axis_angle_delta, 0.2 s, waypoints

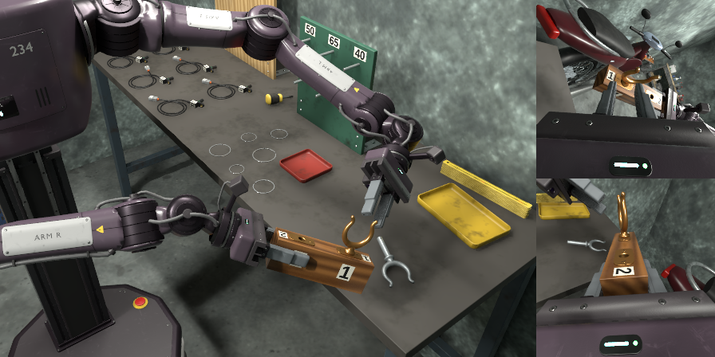R 555 311 153, 57 73 -37, 82 -50 27, 45. L 584 460 178, 49 -84 -25, -36 -45 82, 27. Camera 1037 -103 810, -64 46 -61, 59 81 0

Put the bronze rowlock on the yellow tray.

right position: -0.1 0.0 0.2; rotation: 0.76 -0.65 0.02 0.7; gripper: 3.2
left position: 0.4 -0.9 -0.4; rotation: -0.81 0.59 -0.01 0.6
